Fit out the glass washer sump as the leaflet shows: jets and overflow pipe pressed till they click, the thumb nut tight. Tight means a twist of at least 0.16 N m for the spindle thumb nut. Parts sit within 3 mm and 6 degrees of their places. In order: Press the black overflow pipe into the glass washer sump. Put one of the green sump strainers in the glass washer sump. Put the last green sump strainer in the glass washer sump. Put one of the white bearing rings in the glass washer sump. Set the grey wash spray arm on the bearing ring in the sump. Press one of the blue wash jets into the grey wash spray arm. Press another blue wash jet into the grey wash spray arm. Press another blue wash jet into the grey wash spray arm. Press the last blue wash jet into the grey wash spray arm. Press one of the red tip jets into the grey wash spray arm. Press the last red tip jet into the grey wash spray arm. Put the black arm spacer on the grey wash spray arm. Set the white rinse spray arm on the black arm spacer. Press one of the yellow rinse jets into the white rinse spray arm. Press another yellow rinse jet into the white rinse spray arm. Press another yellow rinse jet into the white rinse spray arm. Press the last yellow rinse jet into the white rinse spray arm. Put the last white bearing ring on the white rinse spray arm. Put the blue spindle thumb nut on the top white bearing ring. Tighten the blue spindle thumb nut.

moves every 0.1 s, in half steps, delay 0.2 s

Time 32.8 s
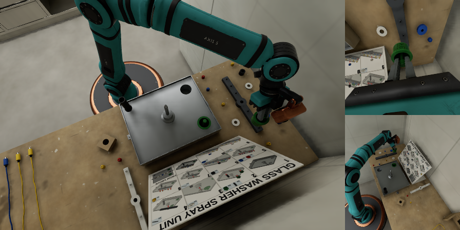C569 R575649303516592464591500541014

R381492569
R381494570
R379494571
R379494571
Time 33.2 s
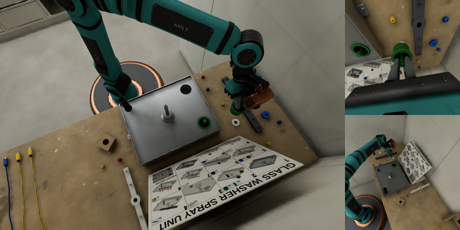C569 R555648315516592464591500541014

R379494570
R381494570
R381494570
R382496568
